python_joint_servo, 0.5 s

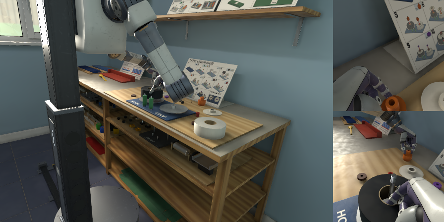R joints 26 24 -56 102 56 -50 14, 402 76 898, -33 41 -85, 70 71 7, 24, tips 17 20 124, 16 72 125, 7 45 63, -10 43 56, -22 42 51. L joints 47 29 -22 30 81 -59 -39, 671 351 858, -11 -43 -90, -97 25 0, 11, tips 15 -28 125, 15 -66 126, 6 -43 74, -10 -40 66, -22 -39 60. Torso joints 812. Base. Camera -333 -915 1208, 62 71 -33, 77 -64 5
right.servo_j([0.445, 0.413, -0.981, 1.780, 0.980, -0.879, 0.245])
right.gripper.move(0.024)
right.move_thumb(0.017, 0.020, 0.124)
right.move_index(0.016, 0.072, 0.125)
right.move_middle(0.007, 0.045, 0.063)
right.move_ring(-0.010, 0.043, 0.056)
right.move_little(-0.022, 0.042, 0.051)
left.servo_j([0.814, 0.505, -0.383, 0.531, 1.421, -1.035, -0.678])
left.gripper.move(0.011)
left.move_thumb(0.015, -0.028, 0.125)
left.move_index(0.015, -0.066, 0.126)
left.move_middle(0.006, -0.043, 0.074)
left.move_ring(-0.010, -0.040, 0.066)
left.move_little(-0.022, -0.039, 0.060)
torso.move(0.812)
base.move(0.000, 0.000, 0.000)

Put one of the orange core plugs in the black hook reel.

right.servo_j([0.429, 0.407, -0.991, 1.740, 0.984, -0.841, 0.207])
right.gripper.move(0.023)
right.move_thumb(0.016, 0.019, 0.124)
right.move_index(0.016, 0.073, 0.125)
right.move_ring(-0.011, 0.043, 0.055)
left.servo_j([0.793, 0.536, -0.396, 0.624, 1.416, -1.051, -0.605])
left.gripper.move(0.000)
left.move_thumb(0.017, -0.050, 0.118)
left.move_index(0.019, -0.044, 0.118)
left.move_middle(0.006, -0.043, 0.069)
left.move_ring(-0.010, -0.040, 0.061)
left.move_little(-0.020, -0.039, 0.055)
